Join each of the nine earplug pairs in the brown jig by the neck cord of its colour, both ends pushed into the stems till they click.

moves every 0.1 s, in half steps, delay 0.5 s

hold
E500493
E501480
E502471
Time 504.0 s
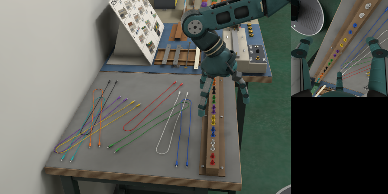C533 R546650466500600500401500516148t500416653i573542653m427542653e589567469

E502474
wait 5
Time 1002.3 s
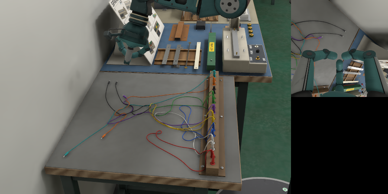C533 R479641523475590535522470593013t500485637i513507636m487507636e557584494

R500500500
R500502500
R500510500e502510500
R500524500e500526500
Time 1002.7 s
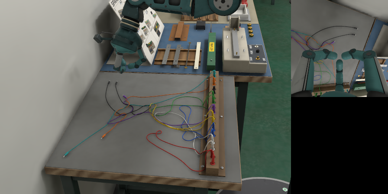C533 R476646514487597521547487587013t500485637i513507636m487507636e554583494

R500538500e500538500
R500550500e500542500
R500552500e500542500
R500548500e500542500
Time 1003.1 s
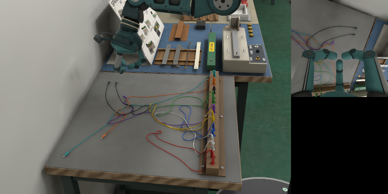C533 R476646514487597520547488587013t500485637i513507636m487507636e554583494

R500540500e500542500
R500534500e502542500
R500524500e502538500
hold
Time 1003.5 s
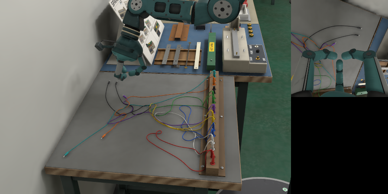C533 R476654514487597520547488587013t500485637i513507636m487507636e554590494

hold
hold
hold
R500500500
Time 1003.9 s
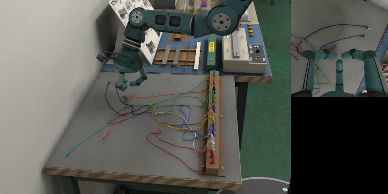C533 R476664514487597520547488587013t500485637i513507636m487507636e554599494

R498506498
R489522498500498500500
R483534495
R485534494
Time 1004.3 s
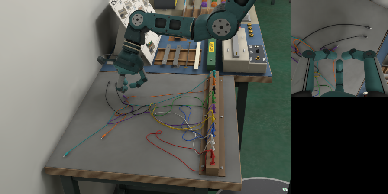C533 R476665514487597520547488587013t500485637i513507636m487507636e554602494

R489530496
R496522499
R500514500
hold
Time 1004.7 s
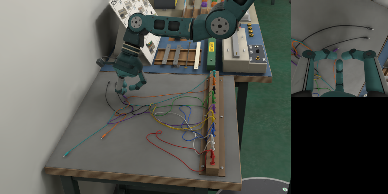C533 R475668513487597520547488588013t500485637i513507636m487507636e552601494

hold
hold
Rt500505500i496498500m503498501
R500504500
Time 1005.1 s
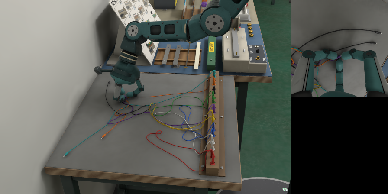C533 R473674512487597520546488588013t500485637i513507636m487507636e549599495

Rt500505500i496498500m504498500
Rt500504500i496498500m504498500
Rt500499500i496498500m500500501
Rt500501499i499499499m502499499
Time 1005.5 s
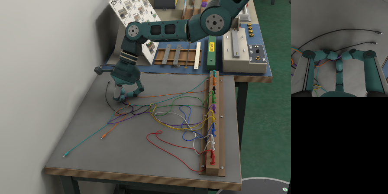C533 R473674512487597520546488588013t500485636i513507636m487507636e549598495

Rt500504498i496498497m505497497
R502506500500500500500t500506496i494496495m507496494
Rt500506496i493496495m508495494
Rt500506496
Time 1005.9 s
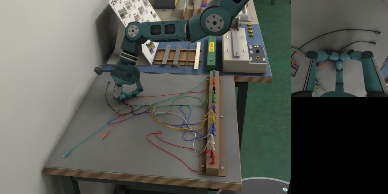C533 R473674512487597520547488588005t500490637i509505637m490506637e549598495

R500504500
hold
hold
R500494500
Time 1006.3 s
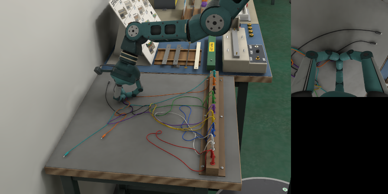C533 R473674512487597520547488588004t500490637i508505636m491505637e549599495

R502480500
R500462500
R500446500500498500500
R497428494503486504500
R492418487508470511500
R482438477517444519500
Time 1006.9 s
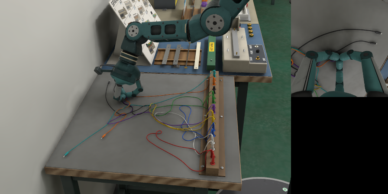C533 R473674512487597520547488588003t500490636i508505636m491505637e549599495

R474468468529420526500
R471484462539412526500
R473486458545414525500
R478488453546414521500
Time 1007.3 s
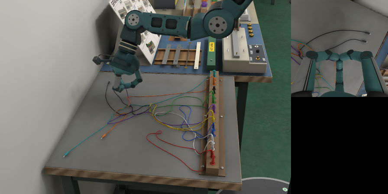C533 R473662512484597520543488590003t500490636i508505636m491505637e551600494

R485488448547412517500
R496490442547412513500
R503492435546410511500
R512496427542410509500
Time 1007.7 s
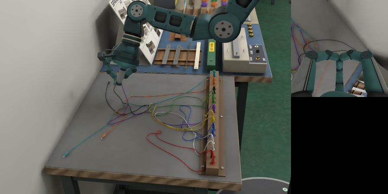C533 R467652506456587523496472596003t500490636i508505636m491505637e554602491

R522498423540408508500
R532500424540408508500
R539502427540408510500
R550506433542408507500
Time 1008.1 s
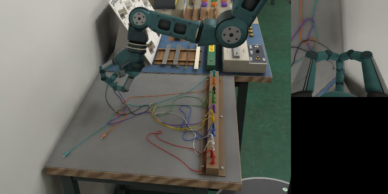C533 R463649494432572514448439559003t500490636i508505636m491505637e558605485

R559508442545410505500
R569510452545410501500
R576512459544410497500
R582514470543410491500
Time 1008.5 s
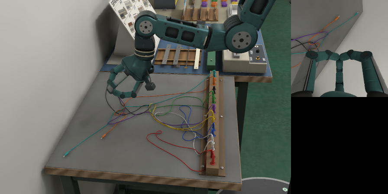C533 R468649477427567485433426493003t500490636i508505636m491505637e563607481

R586516480542408487500
R586512492540408487500
R584508504540408487500
R582504519542410483500
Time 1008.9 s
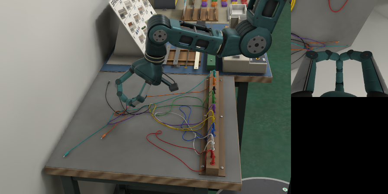C533 R481650464444574463463437432003t500490636i508505636m491505637e571609478

R580500531545412480500
R576498544547414478500
R574496553546416472500
R568494554543424467500
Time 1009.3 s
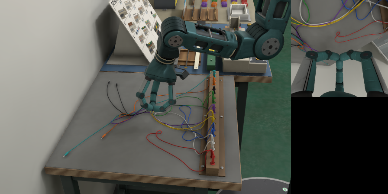C533 R500654459477590462517465408003t500490636i508505636m491505637e579611477

R559496549535434466500
R540506534524452474500
R524514520514472484500
R511512508507488491500
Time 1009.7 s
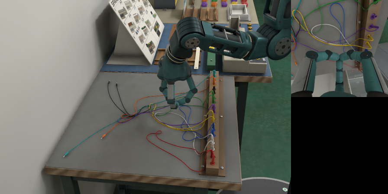C533 R519654466508599490571487430003t500490636i508505636m491505637e587612478

hold
R500500500
hold
hold
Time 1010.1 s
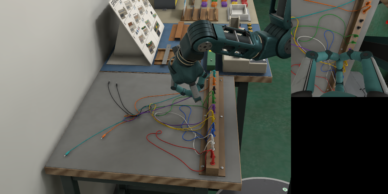C533 R531654477527593525593482467003t500490636i508505636m491505637e593612480

B492500500
B477500500
B462500500
B454500500
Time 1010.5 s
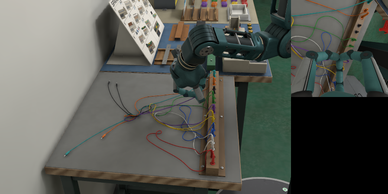C533 R533655479529591529594479472003t500490636i508505636m491505637e593612480

B453500500
B461500500
B476500500
hold
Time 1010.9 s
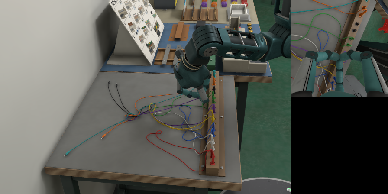C533 R538656478530591529593479472003t500490636i508505636m491505637e597612479

hold
hold
hold
hold
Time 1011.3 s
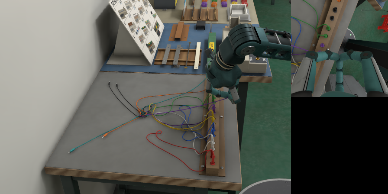C533 R559654474528591529594480472003t500490636i508505636m491505637e616612476

hold
hold
hold
hold
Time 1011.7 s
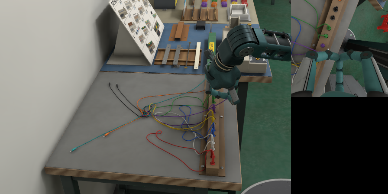C533 R557655475529591529594479472003t500490636i508505636m491505637e618612476

R500500500
R498500500
R484504503
R470510503
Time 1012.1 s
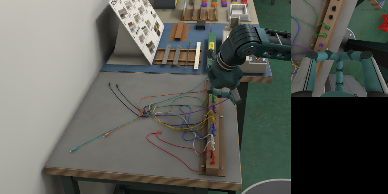C533 R558655475529591529594479472003t500490636i508505636m491505637e618612476

R464512504
R470510503
R484504501498500502500
hold
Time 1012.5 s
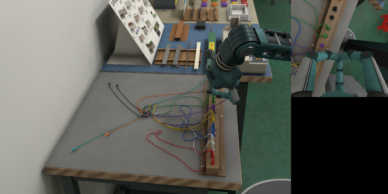C533 R557655475529591529594479472003t500490636i508505636m491505637e618612476

hold
R500500500
R496504503
R494516515
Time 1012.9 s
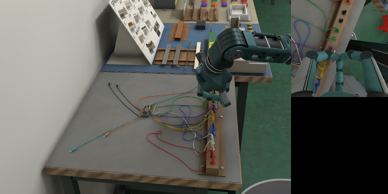C533 R551658475529591529594479472003t500490636i508505636m491505637e613612474

R494526525
R496528525502500500500
R495526519
R498520511
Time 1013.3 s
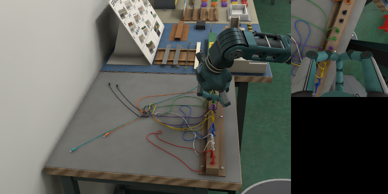C533 R551658475528592529594480472003t500490636i508505636m491505637e613612474

R500514502
R502512498
R502514500
R502516500
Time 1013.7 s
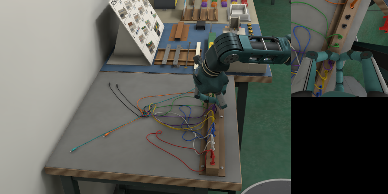C533 R549663480529591529594480471003t500490636i508505636m491505637e613612474

R500518498
R497516496
R493506495
R490504491
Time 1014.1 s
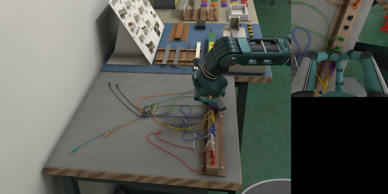C533 R549665481528591529594480471002t500491636i508505636m492505636e613612475

R488504490
R484502488
R484502487
R484502487
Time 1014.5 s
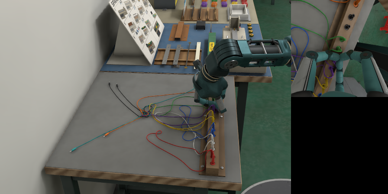C533 R549667481528591529594480472002t500491636i508504636m491505635e613612475

hold
hold
R488498492
R491494497
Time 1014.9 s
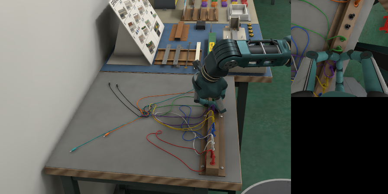C533 R549667481529591529594479471002t500491636i508505636m491505636e612612474

R496490501
R498482500
R501474492
R503470483
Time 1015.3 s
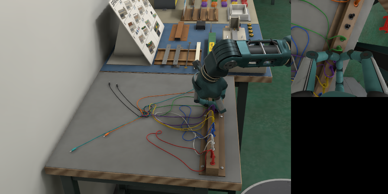C533 R549667480529591530594479471002t500491636i508505637m492505636e612612474

R509468478
R508472476
R506484485
hold
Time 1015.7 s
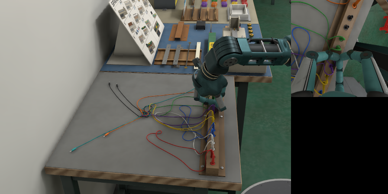C533 R549664480528591529594480472002t500491636i508505636m491505637e613612475

hold
hold
R492514513
R488528526
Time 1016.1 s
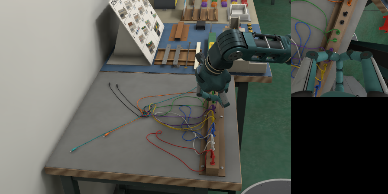C533 R551658476528591529594480472002t500491636i508505636m491505637e613612474

R490530524498500498500
R494526515
R497518507
R500514500500500502500
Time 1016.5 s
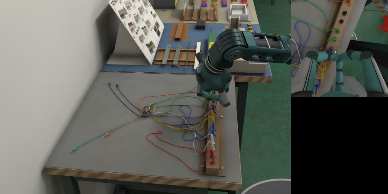C533 R550658476528591529594480472002t500491636i508505636m491505637e613612474

R500514500
R500516498
R500516498
R499518496
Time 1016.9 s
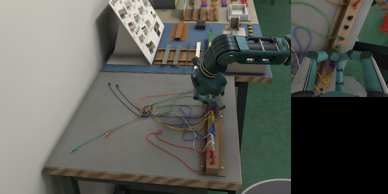C533 R549664481529591528594479472002t500491636i508505636m491505636e612612474

R497514494
R492508491
R490504488
R488504486
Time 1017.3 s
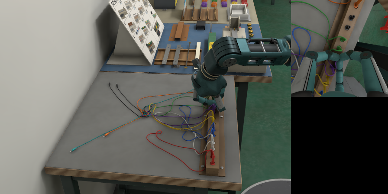C533 R549666481528592529594480472002t500491635i507504636m491505635e613612474

hold
hold
hold
Rt500509494i488493490m512493492
